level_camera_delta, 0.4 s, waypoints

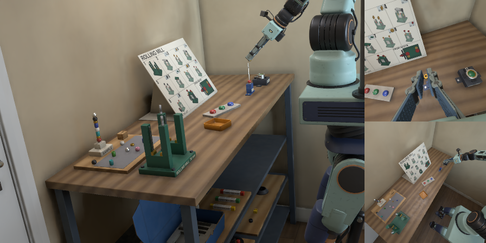R 263 343 1855, -63 71 32, 46 0 89, 12. Base. Camera 516, -4 31 95, 99 12 0

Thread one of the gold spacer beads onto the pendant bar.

R491507504500500500498
